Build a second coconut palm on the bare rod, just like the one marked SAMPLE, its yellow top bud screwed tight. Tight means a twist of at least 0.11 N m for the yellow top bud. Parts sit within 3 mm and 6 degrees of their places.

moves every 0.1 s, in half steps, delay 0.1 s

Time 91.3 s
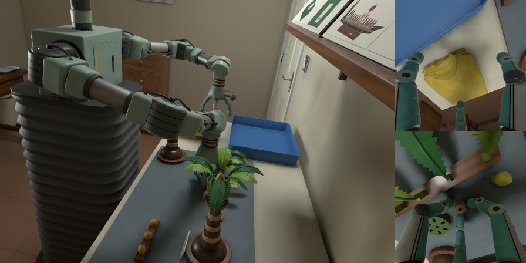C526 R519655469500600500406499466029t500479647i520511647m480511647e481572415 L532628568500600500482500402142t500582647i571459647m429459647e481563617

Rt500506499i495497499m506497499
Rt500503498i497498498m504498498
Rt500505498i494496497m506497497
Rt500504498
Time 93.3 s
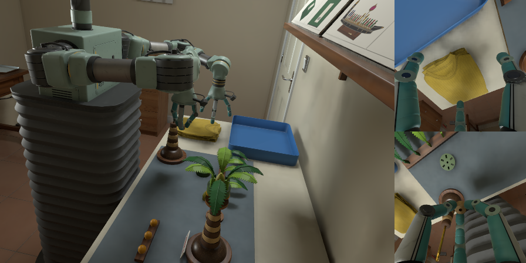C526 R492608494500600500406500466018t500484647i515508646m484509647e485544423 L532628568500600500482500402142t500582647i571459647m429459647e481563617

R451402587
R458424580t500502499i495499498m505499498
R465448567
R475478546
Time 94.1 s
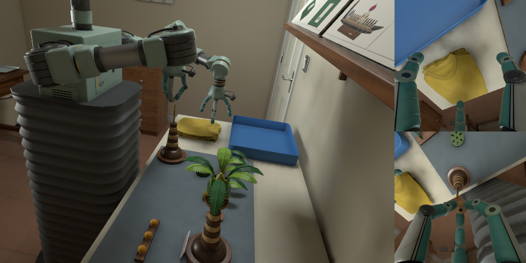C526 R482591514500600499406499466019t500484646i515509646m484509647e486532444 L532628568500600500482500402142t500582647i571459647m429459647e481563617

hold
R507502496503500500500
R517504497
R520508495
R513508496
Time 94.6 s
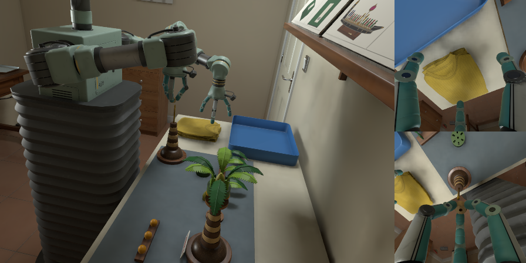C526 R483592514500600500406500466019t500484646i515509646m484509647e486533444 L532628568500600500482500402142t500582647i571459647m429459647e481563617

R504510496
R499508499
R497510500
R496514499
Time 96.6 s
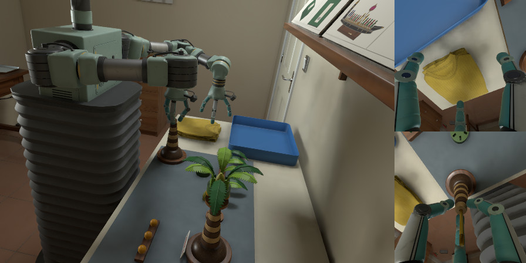C526 R485615514500600501406500466030t500477646i520511647m479512647e488548444 L532628568500600500482500402142t500582647i571459647m429459647e481563617

Ri501501500
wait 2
R496470499
R497444497
R497420497e496456496
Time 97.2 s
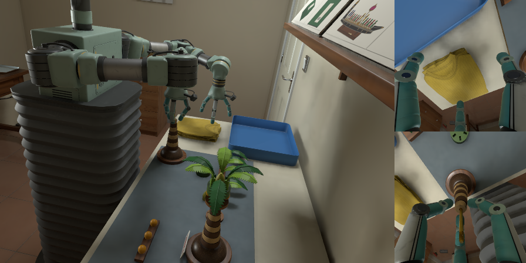C526 R485612514499600501406500466033t500476646i521512647m478512647e488547444 L532628568500600500482500402142t500582647i571459647m429459647e481563617

R497420494501498501500t500501500i499499500m502499500
R495440480500488500500m501500500
R493470459499472499500i499500500
R495504426497450497500
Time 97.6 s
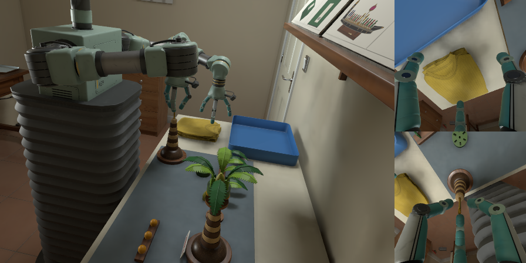C526 R485600512500600501407500462031t500476646i521512647m479512647e487539442 L532628568500600500482500402142t500582647i571459647m429459647e481563617

R501530398496434499500t500499500
R516548379496432499500
R534558375496440499500
R558564382496456499500
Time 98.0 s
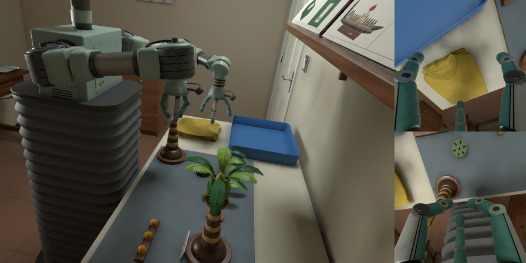C526 R487606495501600499428500431032t500476646i520512647m480512647e485538428 L532628568500600500482500402142t500582647i571459647m429459647e481563617

R574566392496470499500
R581566396497470500500
R581566394497460500500
R574564386496444499500
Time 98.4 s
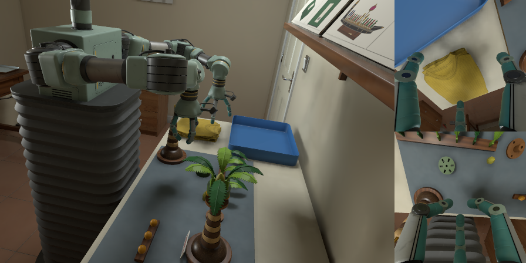C526 R500618476501600497445498417032t500476646i520512647m480512647e481542412 L532628568500600500482500402142t500582647i571459647m429459647e481563617

R568562381494432497500
R562558378493422498500
R561556376492414500500
R558554376490408501500
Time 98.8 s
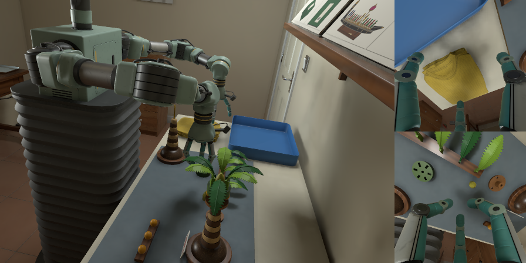C526 R513629455503600495483496401032t500476646i520512647m480512647e477546402 L532628567500600500482500402142t500582647i571459647m429459647e481563617

R554554378490406501500
R548548386490414501500
R539540403490426501500
R529528430493444501500
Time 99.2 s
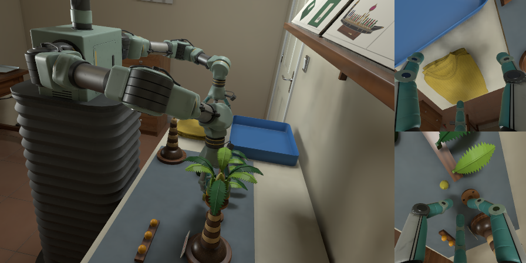C526 R523639434505600492537490408032t500476646i520512647m480512647e473549395 L532628568500600500482500402142t500582647i571459647m429459647e481563617

R518518455496462501500
R507508476497480500500
hold
hold
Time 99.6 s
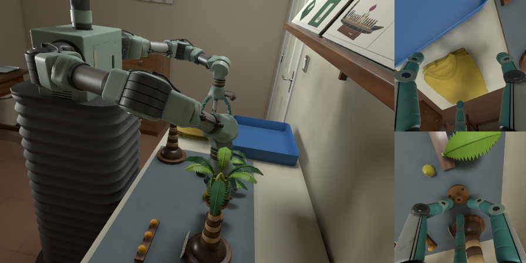C526 R526643426507599490557488418032t500476646i520512647m480512647e472551394 L532628568500600500482500402142t500582647i571459647m429459647e481563617

hold
R497496500
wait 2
R496496501
hold
R497496500
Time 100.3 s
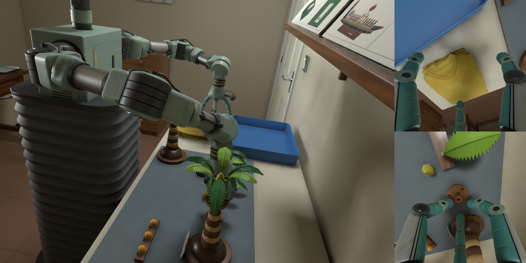C526 R526642426507599490557488418032t500476646i520512647m480512647e472550394 L532628568500600500482500402142t500582647i571459647m429459647e481563617

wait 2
R497514500
R497530500500498500500
R494544500
R496544499
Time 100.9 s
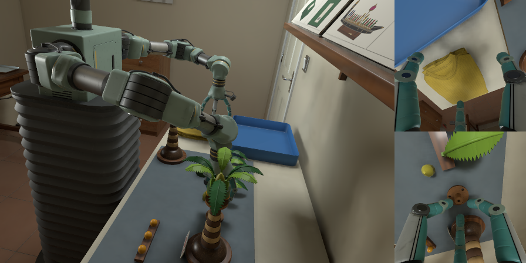C526 R526645426507599490557488419032t500476646i520512647m480512647e473552394 L532628568500600500482500402142t500582647i571459647m429459647e481563617

R497536500
R497524500t500504500i497497500m504498500
R499512499t500511500i491494500m509495500
R496506499t500503499i496497498m504497498
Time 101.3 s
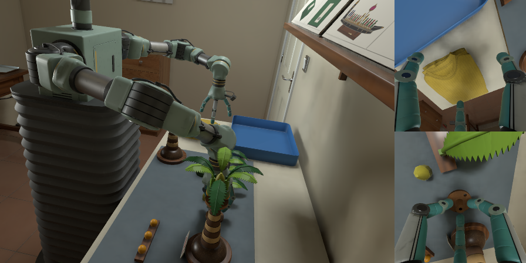C526 R526652426507599490557488419031t500476646i520512647m480512647e473557395 L532628568500600500482500402142t500582647i571459647m429459647e481563617

Rt500502500i498499500m502498500
Rt500501500i499499500m501499500
Rt500505499i494497498m506497498
Rt500505498
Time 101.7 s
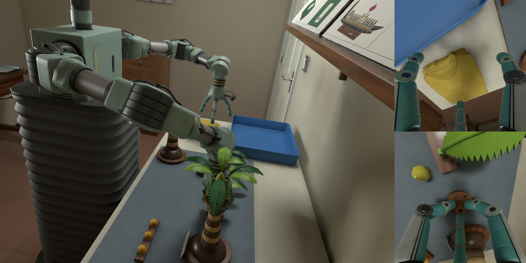C526 R526653426507599490557488419020t500482646i516509646m485508646e473557395 L532628568500600500482500402142t500582647i571459647m429459647e481563617

Rt500501500i499500500m501500500
Rt500503499i496498498m504498498
Ri495497498m505497498
Rt500504498
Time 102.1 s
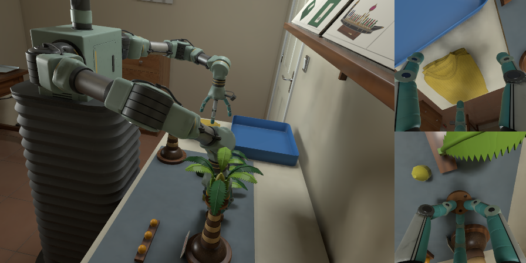C526 R526653426507599490557488419017t500483646i514508646m486508646e473557395 L532628568500600500482500402142t500582647i571459647m429459647e481563617

hold
R499494499
R497476500
R496456504500502500500
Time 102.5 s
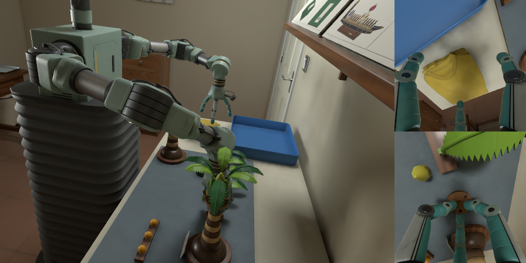C526 R526653426507599490557488419016t500484646i514508646m486508646e473557395 L532628568500600500482500402142t500582647i571459647m429459647e481563617

R486440522500508500500
R475432544500514500500
R461420566500516500500
R455408580500514500500
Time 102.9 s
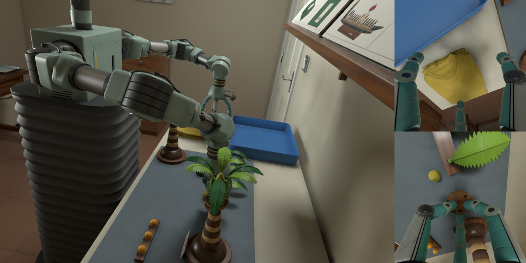C526 R524643431506599490553488416016t500484646i514508646m486508646e473551395 L532628567500600500482500402142t500582647i571459647m429459647e481563617

R452398588500510500500
R451394590500508500500
R451394590
R449396588
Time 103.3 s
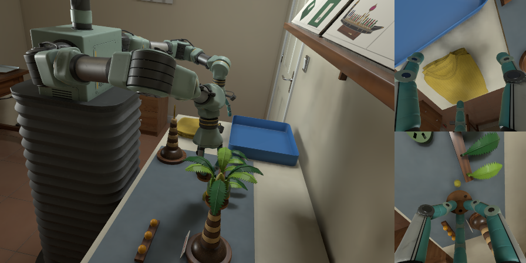C526 R516625446506599489547487413016t500484646i514508646m486508646e474539399 L532628568500600500482500402142t500582647i571459647m429459647e481563617

R449400594
R446408600
R442416607501502501500
R441424611
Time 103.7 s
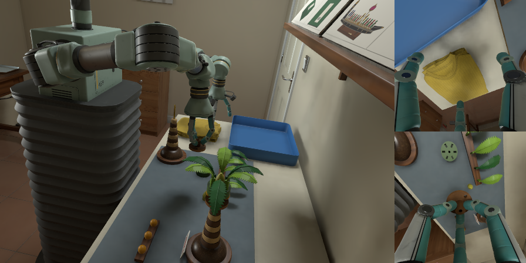C526 R507608464506599489547487413016t500484646i514508646m486508646e476527408 L532628568500600500482500402142t500582647i571459647m429459647e481563617

R439432615
R439440618500502500500
R439446618500504500500
R439452618
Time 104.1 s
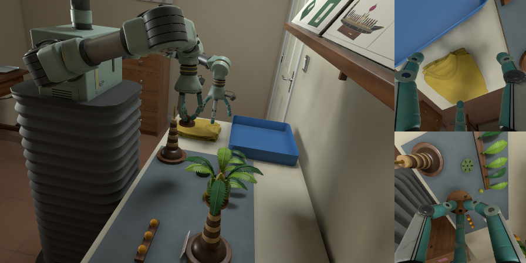C526 R496596485506599489546487412016t500484646i514508646m486508646e478519422 L532628568500600500482500402142t500582647i571459647m429459647e481563617

R443460605501504501500
R452468588
R464478563
R475484541
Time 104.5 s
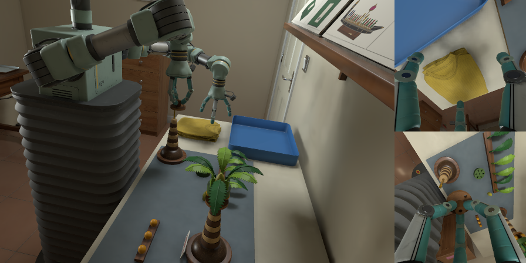C526 R487590503505599489544488411016t500484646i514508646m486508646e479515440 L532628568500600500482500402142t500582647i571459647m429459647e481563617

R486492520
hold
Ri496496498m505496498
hold
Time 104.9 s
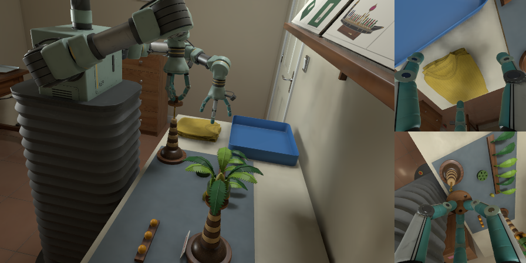C526 R485588507505599489544488411016t500484646i514508646m486508646e479514445 L532628568500600500482500402142t500582647i571459647m429459647e481563617

hold
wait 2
R499498496
hold
hold
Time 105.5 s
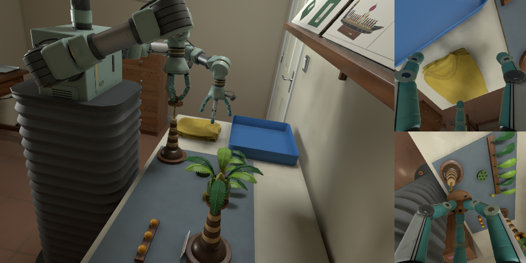C526 R485589507505599489544488411016t500483646i514507646m487507646e479514445 L532628568500600500482500402142t500582647i571459647m429459647e481563617

hold
R494500517
R493502532
R491506539
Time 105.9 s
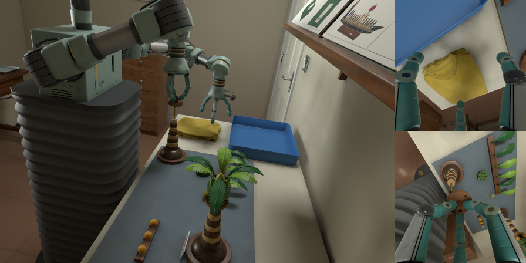C526 R485589508505599489544488411016t500483646i514507646m487507646e479514445 L532628567500600500482500402142t500582647i571459647m429459647e481563617

R493510532
R494510517
R496510504
R497510497
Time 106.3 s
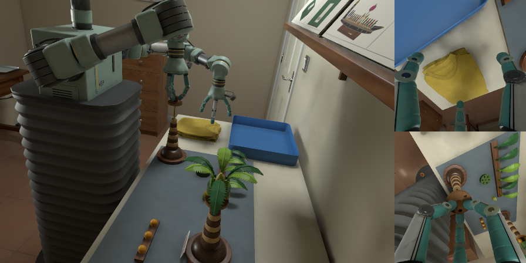C526 R484591514505599489544488411016t500483646i514507646m487507646e480515452 L532628568500600500482500402142t500582647i571459647m429459647e481563617

R497512497
R496510499
R497508500
R497504500
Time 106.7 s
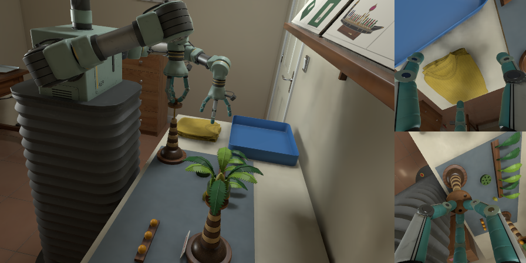C526 R484593514505599489544488411016t500483646i514507646m487507646e480517452 L532628567500600500482500402142t500582647i571459647m429459647e481563617

hold
hold
hold
R497518497
R497538497
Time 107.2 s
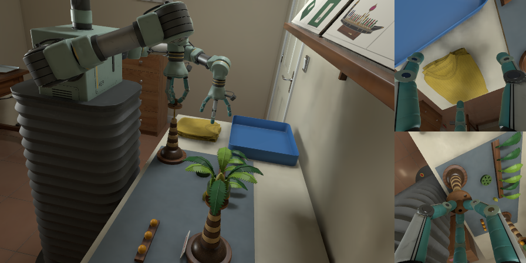C526 R484594514505599489544488411016t500483646i514507646m487507646e481517452 L532628568500600500482500402142t500582647i571459647m429459647e481563617

R496556499
R496560499
R497568494i495497498m505497498
R499576493t500501500i496497499m504497499
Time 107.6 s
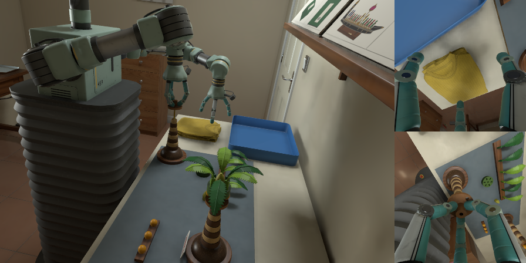C526 R484597514507599490544489411016t500486644i514509645m487509645e482520452 L531627567501600500482500402142t500582647i571459647m429459647e481563617

R504500499500500500500t500499501i499498501m501498501
Rt500499500i500499500m499499500
Rm499500500
R489486497500500500500
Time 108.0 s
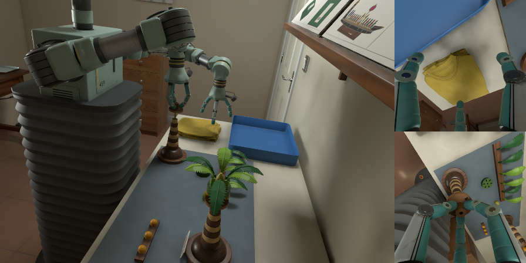C526 R486599515506599491544489411018t500484645i515508646m485509646e482521453 L533629568500600500482500402142t500582647i571459647m429459647e482563616

hold
hold
Rm502499499
Rt500498500i502502500m500500499
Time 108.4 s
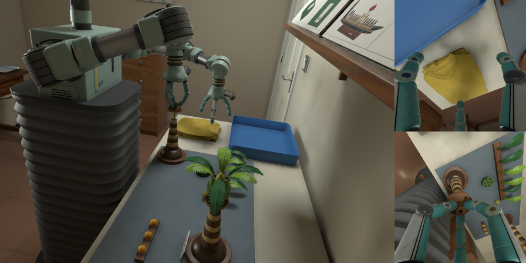C526 R485598514507599490544489411018t500484645i515508646m485509646e482520452 L531628568500600500482500402142t500582647i571459647m429459647e481563617

R494496494499500501500t500497500m499500499
R489492491t500497500i503502500m499501499
R489492491499500501500m498501499
R492494494t500498501i503501501m496502501
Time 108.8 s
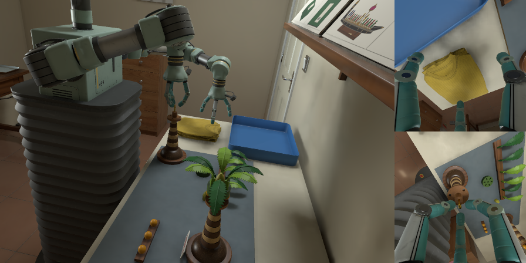C526 R484597514506599490544488411023t500481645i517510646m484510645e482520452 L532628568500600500482500402142t500582647i571459647m429459647e481563617

Rt500497501
Rt500496501i502501500m497501501
Rt500497501i502501500
hold
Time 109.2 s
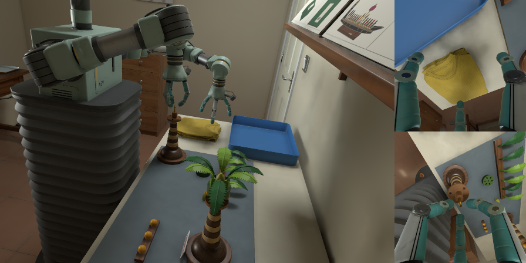C526 R484597513505599489544488411029t500477646i520511646m480511646e481519452 L532628568500600500482500402142t500582647i571459647m429459647e481563617

hold
R494476497
R492458491501500501500
R482456470504500501500t500503499i496498499m504498499
R471474444506500503500t500501500i499499500m501500500
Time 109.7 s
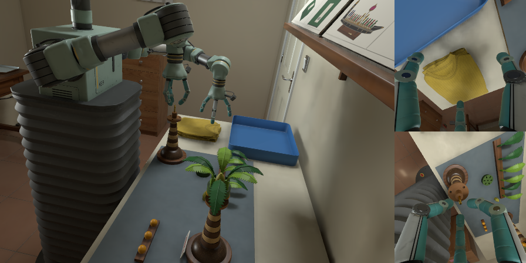C526 R484594513505599490544488411031t500476646i521512646m480512646e481517451 L532628568500600500482500402142t500582647i571459647m429459647e481563617

R466502408507500504500t500502499i497498499m503498499
R468526381t500498501i501501501m499500501
R475546362506500503500t500500501
R482556358i501501501m498501501
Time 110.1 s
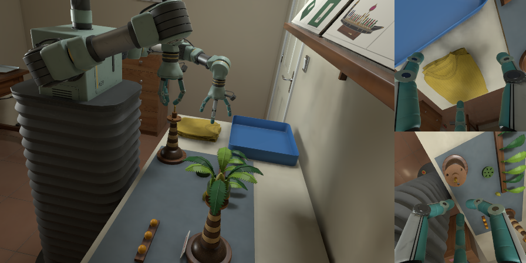C526 R479593500503600493544493411027t500478646i519510646m482510646e480517436 L532628568500600500482500402142t500582647i571459647m429459647e481563617

R489562360
R495566363
R496568364
R499570364497500500500
